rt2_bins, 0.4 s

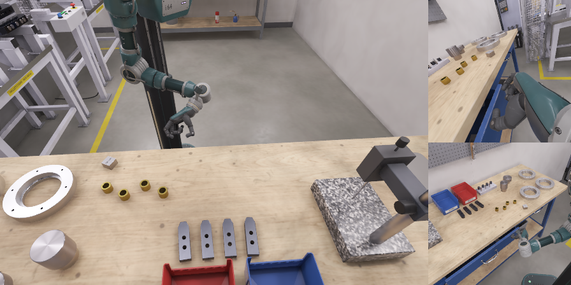R 318 -221 891, 58 -57 -58, -70 -71 0, 30, tips 16 16 107, 16 78 109, 6 44 74, -10 40 66, -21 39 59. Camera 834 -597 1506, -46 52 -72, 75 66 -1

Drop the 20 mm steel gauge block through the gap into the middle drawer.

0 120 136 179 155 154 130 83 129 111 138 128 144 138 128 128 128 128 128 128 128 128 128
